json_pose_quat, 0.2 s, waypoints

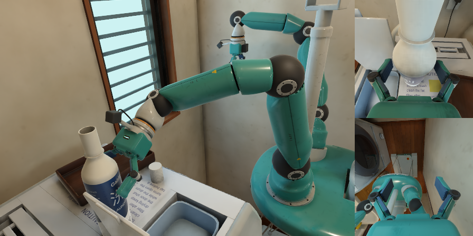R 415 -197 141, 0 0 -100, 0 -100 0, 96. L 332 669 130, 0 88 -47, 100 0 0, 96. Camera -40 851 457, 57 -69 -44, -80 -60 -10
{"right": {"position": [0.415, -0.197, 0.141], "rotation": [0.001, -1.000, 0.000, 0.000], "gripper": 0.096}, "left": {"position": [0.332, 0.669, 0.130], "rotation": [0.363, -0.607, -0.606, -0.363], "gripper": 0.096}}

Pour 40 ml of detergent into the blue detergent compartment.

{"right": {"position": [0.414, -0.197, 0.141]}, "left": {"position": [0.332, 0.681, 0.129], "rotation": [0.363, -0.607, -0.605, -0.366]}}
